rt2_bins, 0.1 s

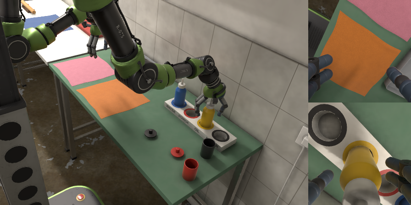R 630 -221 98, 0 0 -100, -77 64 1, 74, tips 0 -46 145, 12 45 147, -12 45 147. L 393 300 222, 0 0 -100, 91 42 0, 77, tips 0 48 146, 12 -47 147, -12 -47 147. Base. Camera -190 -802 845, 53 61 -59, 79 -61 8

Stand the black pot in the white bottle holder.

0 127 127 137 128 128 128 103 128 128 128 128 128 128 128 128 128 128 128 128 128 128 128 97 128 128 128 128 128 128 128 128 128 128 128 128
